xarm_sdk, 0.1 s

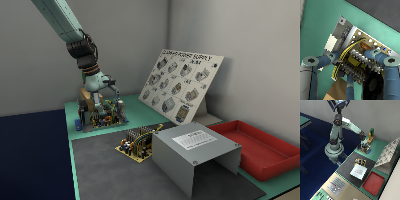R 391 220 53, 31 0 -95, -95 -2 -31, 67, tips 0 -35 146, 38 23 146, -39 23 146. Base. Camera 247 -522 330, 39 87 -31, 91 -41 1
arm.set_servo_cartesian([391.5, 219.7, 53.4, -161.9, -0.3, -89.0])
arm.set_gripper_position(400)
arm.move_thumb(0.0, -35.0, 146.1)
arm.move_index(38.1, 23.0, 146.0)
arm.move_middle(-38.6, 23.0, 146.4)
base.move(0.0, 0.0, 0.0)

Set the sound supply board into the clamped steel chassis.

arm.set_servo_cartesian([391.6, 219.7, 52.3, -161.8, -0.2, -89.0])
arm.set_gripper_position(495)
arm.move_thumb(0.0, -46.3, 146.1)
arm.move_index(44.6, 26.6, 146.1)
arm.move_middle(-43.2, 26.1, 146.4)
base.move(0.0, 0.1, 0.0)
